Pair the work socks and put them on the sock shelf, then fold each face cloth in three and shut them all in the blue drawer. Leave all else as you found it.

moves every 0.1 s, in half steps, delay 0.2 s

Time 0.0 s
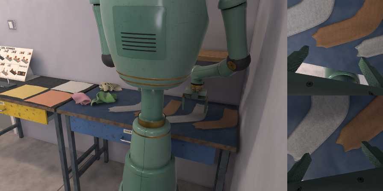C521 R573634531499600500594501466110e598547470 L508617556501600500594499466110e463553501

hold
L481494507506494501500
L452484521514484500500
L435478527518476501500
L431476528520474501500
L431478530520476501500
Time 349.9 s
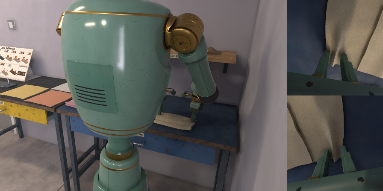C521 R576654537495600502542500591024e569582466 L528654560506600497457499410024e468562535

R500506500500500500495 L498504500500500500495
hold
R500506500500500500496 L500506502500500500496
hold
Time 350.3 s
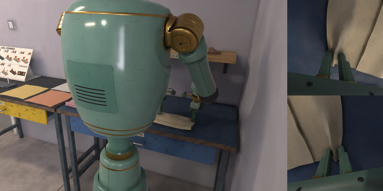C521 R576654537494600502542501591015e569582466 L528654560506600497457500410015e467562536

hold
hold
R500506500502500500497 L498504500500500500497
R500506500502500500497 L498504500500500500505
R500506500500500500497 L500506500500500500505
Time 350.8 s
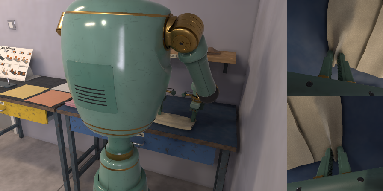C521 R576654537494600502542501591013e569582466 L528654560506600496457499410012e468562536

L500506500500500500505
R500506500500500500497 L498506500500500500505
hold
L498504500500500500505
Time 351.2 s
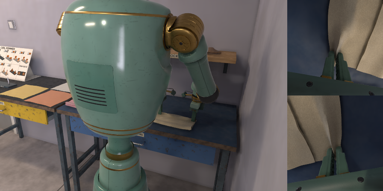C521 R576654537494600502542500591007e569582466 L528654560506600497457500410006e467562536

hold
hold
R500498498504502499505 L498498500504500501500
R499492496508502497500 L496490497508500497500
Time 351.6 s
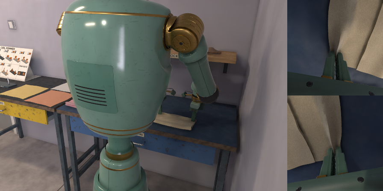C521 R576654537494600502542500591005e569582466 L528654560507600497457500410005e467563536

R499488496511500495500 L496486497509500495500
R497484495511500495500 L495482495509500495500
R495482491513500494500 L493480491513500494500
R492482485515500492500 L494480489517500492500
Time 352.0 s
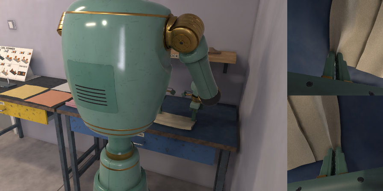C521 R576652536496600508542495590005e570584461 L528652560508600502457505410005e462562540

R490480484519500493500 L492482487517500492500
R490480486519500493500 L492480485517500492500
R490486484520500491500 L491484480520500491500
R488490482520500491500 L489488480522500491500
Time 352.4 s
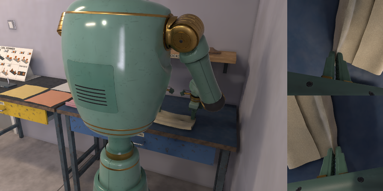C521 R574648534502598519542482589005e572586451 L526648558514598514458518411005e455559546

R489490480520500491500 L489490480522500491500
R491492478522500491500 L491490478520500491500
R491496478522500491500 L491496478520500491500
R489502478520500491500 L489502478520500491500e493514493
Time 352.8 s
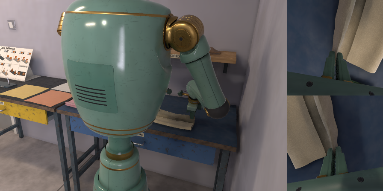C521 R572645530508594533540466585005e572588440 L524645554520594529460535415004e450559548

R487504478518500490500 L489504478520500491500
R489504478518500490500 L491506478517500492500
R493506481515500492500 L491508480515500494500
R494508485513500496500 L492508485511500494500
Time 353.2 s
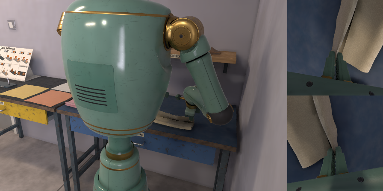C521 R570645525515587547537451579005e571588428 L522644549527587542463549421004e448562547

R495508489511500495500 L495508489509500495500
R495508491511500495500 L495508489511500495500
R494510489511500495500 L495508489511500495500
R495508489509500495500 L495508489509500495500
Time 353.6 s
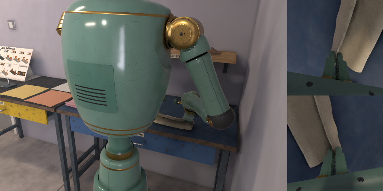C521 R568647522519581555535442574005e569588421 L520646546530581549465558426004e446567544

R497504492505500497500 L495504493
hold
hold
hold
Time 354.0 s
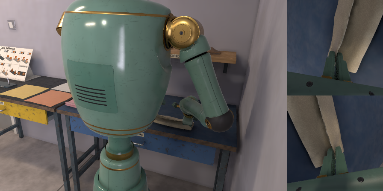C521 R567649520521577560533437570005e567588418 L519647544533577554467563430004e446570542

R498496498500500500519 L500496498502500500519
R498492498 L499494496
R500494498
hold
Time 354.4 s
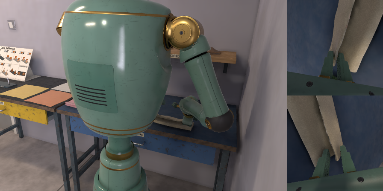C521 R567648520521577560533437570024e567588417 L519647543533577555467564430023e446570542

R500498500
L500498500
hold
hold
hold
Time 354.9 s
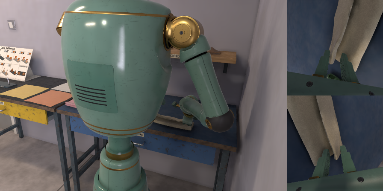C521 R567648520521577560533437570024e567588417 L519647543533577555467564430023e446570542

R494486487 L494484489
R487470476 L487468476
R486464472 L486464472e489496508
R488466472500500502500 L486466474498500500500
R492472485489500506500 L490472482487500504500
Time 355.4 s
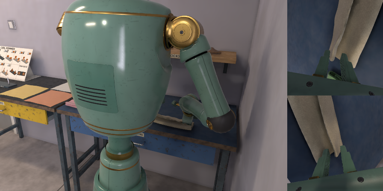C521 R566644517521577560533437570024e568587414 L518643541533577555467564430023e444570542

R495478495478500513500 L495478491475502508500
R494478501473498516500 L497480495470502510500
R494476501473496518500 L497478493470502510500
R494476499473498518500 L495478491468502510500
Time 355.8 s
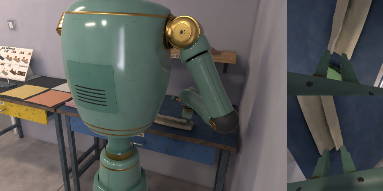C521 R564638513517583554536444575024e570586413 L516637536531583547465555425023e441567546

R492476499471498518500 L495478493468502510500
R492474499471498518500 L495478495470502510500
R494476499473498516500 L497478493471502508500e497468520
R496484499484498510500 L499486496481502505500
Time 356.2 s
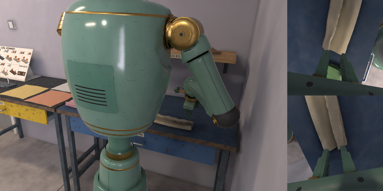C521 R563633513506592538540463584024e574586422 L515633535526592528461537416023e439560551

L500494498
hold
R500500500
hold
